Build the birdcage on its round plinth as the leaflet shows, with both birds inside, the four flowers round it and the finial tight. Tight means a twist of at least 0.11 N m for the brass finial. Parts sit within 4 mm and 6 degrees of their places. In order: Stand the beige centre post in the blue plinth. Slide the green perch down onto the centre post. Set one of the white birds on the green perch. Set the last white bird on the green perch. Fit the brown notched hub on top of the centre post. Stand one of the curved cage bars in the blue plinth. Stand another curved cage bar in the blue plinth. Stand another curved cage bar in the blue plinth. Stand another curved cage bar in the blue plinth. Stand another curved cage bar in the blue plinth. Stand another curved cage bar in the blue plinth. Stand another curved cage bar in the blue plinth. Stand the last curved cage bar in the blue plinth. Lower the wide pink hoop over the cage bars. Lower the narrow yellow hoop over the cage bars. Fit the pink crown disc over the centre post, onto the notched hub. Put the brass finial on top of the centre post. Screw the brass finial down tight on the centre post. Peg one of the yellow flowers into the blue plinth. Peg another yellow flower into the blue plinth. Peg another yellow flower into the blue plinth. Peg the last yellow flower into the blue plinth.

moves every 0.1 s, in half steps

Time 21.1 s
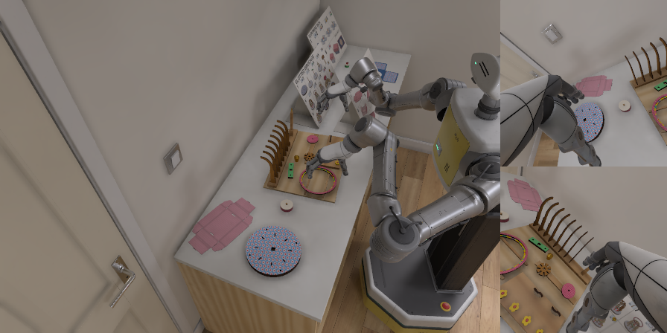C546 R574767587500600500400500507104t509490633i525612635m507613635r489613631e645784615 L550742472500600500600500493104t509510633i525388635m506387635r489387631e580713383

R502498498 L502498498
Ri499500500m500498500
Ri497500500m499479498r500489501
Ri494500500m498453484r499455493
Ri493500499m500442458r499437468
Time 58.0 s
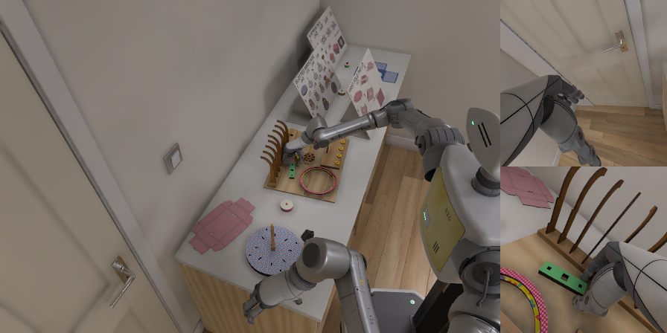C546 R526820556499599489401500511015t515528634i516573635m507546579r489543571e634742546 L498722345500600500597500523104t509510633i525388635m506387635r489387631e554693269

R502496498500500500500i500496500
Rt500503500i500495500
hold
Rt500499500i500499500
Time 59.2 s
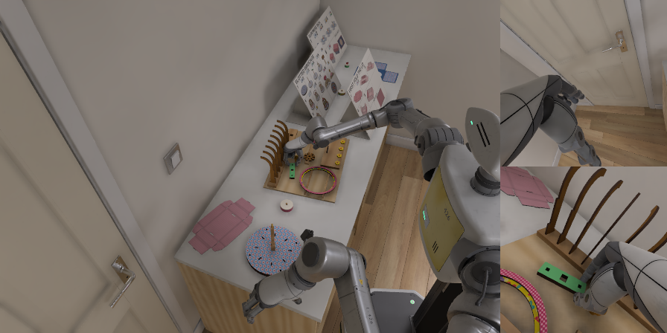C546 R525819556499599489401500511009t516532634i517568635m507547573r489543565e634741546 L498722345500600500597500523104t509510633i525388635m506387635r489387631e554693269

R502474498i501493498m500500497r500501497
R502478498
R502486498t501507498m500501498r500501499
hold
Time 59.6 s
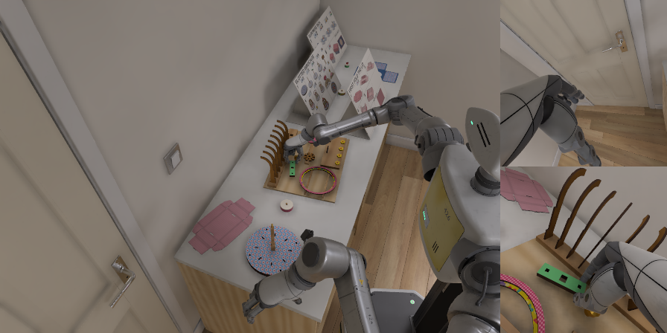C546 R526815556499599489401500511009t515532634i517568635m507547570r489544562e635739547 L498722345500600500597500523104t509510633i525388635m506387635r489387631e554693269

Rt501507498i501494498r500502499
hold
hold
R502496498
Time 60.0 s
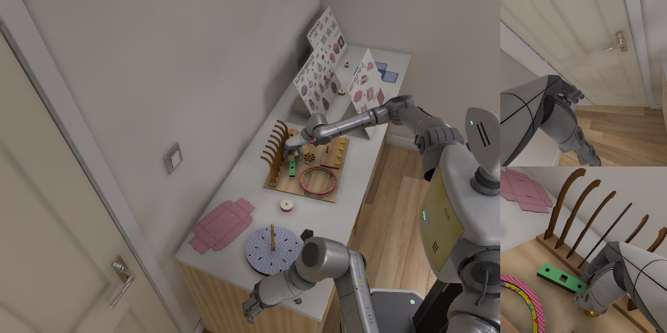C546 R526815556499599489401500511010t516532634i517568635m507548569r489546561e635739547 L498722345500600500597500523104t509510633i525388635m506387635r489387631e554693269

hold
R502492498
R502476498
R502456496
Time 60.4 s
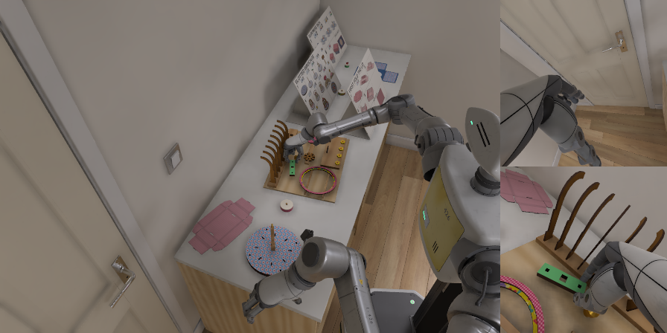C546 R526812556499599489401500511010t516532634i517568635m507548569r489546561e635737548 L498722346500600500597500523104t509510633i525388635m506387635r489387631e554693269

R499432488
R496416474498500498500
R490410455t501508498i501492498m500501499
R485414435498500500500t501510498i501490498
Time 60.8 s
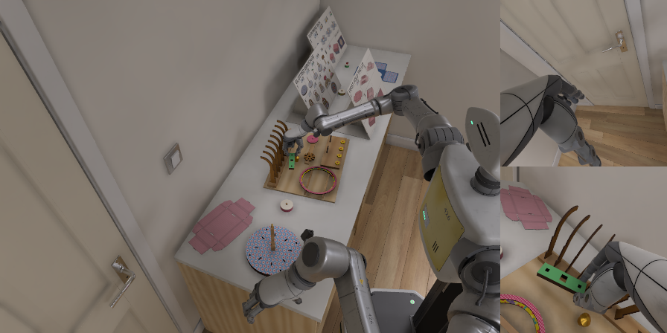C546 R524796550499599489401500511010t516532634i517568635m507548569r489546561e637728551 L498722345500600500597500523104t509510633i525388635m506387635r489387631e554693269

R482426421498500500500t501512497i501488497
R479434413t502513496i502487496r500500499
R476444408496500498500t502515496i503485495
R478450403t502516495i503484494
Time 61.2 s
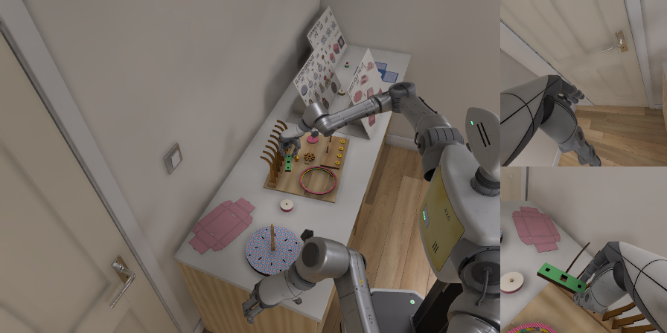C546 R520783534499599488401500512009t516533634i517568635m507549568r489546561e632726551 L498722345500600500597500523104t509510633i525388635m506387635r489387631e554693269

R476454402t501516495i502484495
R476460400498500500500t502516495
R476464398496502500500t502516495m500500499
R476466398t502515496
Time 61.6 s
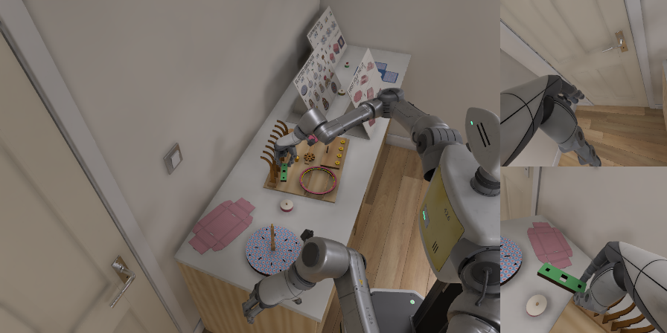C546 R513773510499599486401501513009t516533634i516568635m507549568r489546560e621732549 L498722345500600500597500523104t509510633i525388635m506387635r489387631e554693269

R476470398t502515496
R475472396498498498500t502515496
R475474396496498498500t502516495
R475478394496500500500
